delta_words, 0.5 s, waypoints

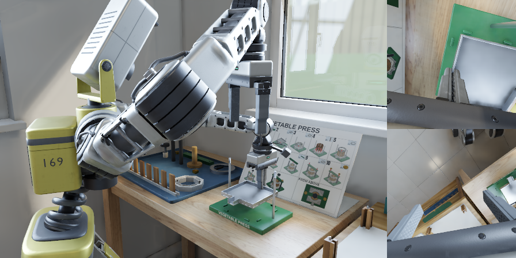R 106 131 639, 0 100 0, -29 0 96, 110. L 232 445 1054, 1 100 0, -75 0 -66, 3. Base. Camera 535, 0 22 98, 100 2 0

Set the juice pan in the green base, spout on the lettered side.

R right 0 L right 1 down 15 away 1 tipaway 0 close 3 B500500500
